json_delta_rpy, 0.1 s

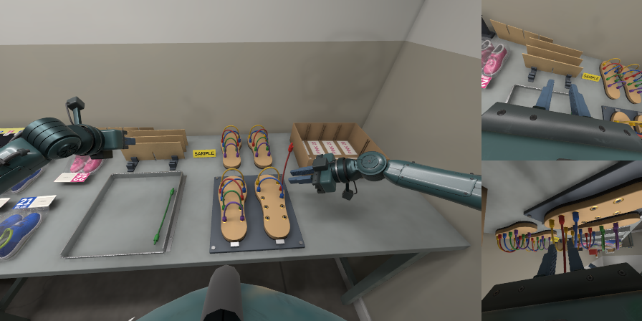R 515 -203 110, 42 72 -56, -90 42 -13, 21. L 591 306 216, 80 -7 -60, -5 -100 5, 31. Base. Camera 113 -6 540, 75 -5 -66, -7 -100 0

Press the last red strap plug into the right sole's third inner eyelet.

{"right": {"position": {"x": -3.9, "y": -0.1, "z": 8.7}, "rotation": {"roll": 3.0, "pitch": -4.4, "yaw": -5.0}, "grip": 0.28}}
